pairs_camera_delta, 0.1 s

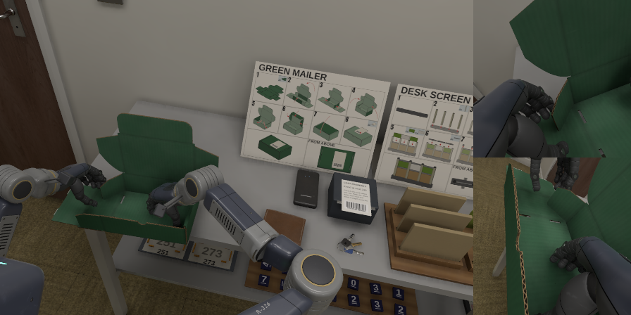R -190 162 987, -12 76 64, -75 -50 45, 78, tips 15 -1 124, 21 93 126, 4 92 124, -12 94 122, -27 95 107. L -371 95 996, 35 63 70, -13 77 -62, 42, tips 15 -19 124, 21 -77 125, 4 -75 125, -12 -76 122, -28 -78 109. Base. Camera 1568, 6 -73 -68

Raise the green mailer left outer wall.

R: position x=+1 y=+9 z=+7 rotation rx=-0.9 ry=+0.0 rz=-0.2 grip=+1 thumb thumb_x=+0 thumb_y=+1 thumb_z=+0 index index_x=+0 index_y=+0 index_z=+0 middle middle_x=+0 middle_y=+4 middle_z=+2 ring ring_x=+0 ring_y=-1 ring_z=+0 little little_x=+0 little_y=+0 little_z=+0 | L: position x=+17 y=+12 z=-10 rotation rx=+3.7 ry=-1.7 rz=+3.6 grip=-1 thumb thumb_x=+0 thumb_y=+0 thumb_z=+0 index index_x=+0 index_y=+3 index_z=+0 middle middle_x=+0 middle_y=+0 middle_z=+0 ring ring_x=+0 ring_y=+0 ring_z=+0 little little_x=+0 little_y=+0 little_z=+0 | base forward=+0 left=+0 turn_left=+0.0
